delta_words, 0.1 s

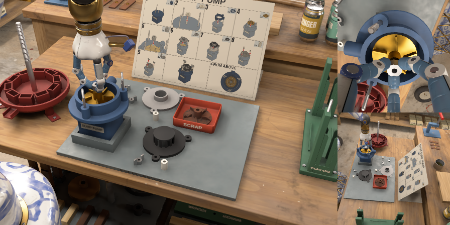R -177 551 816, 1 100 1, -59 2 -81, 15, tips 0 -14 146, 13 8 147, -14 9 146. Base. Camera 1530, 0 62 79, 100 -1 0

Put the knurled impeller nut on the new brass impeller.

R left 1 down 1 cw 8 close 14t500515493i479490488m520488487
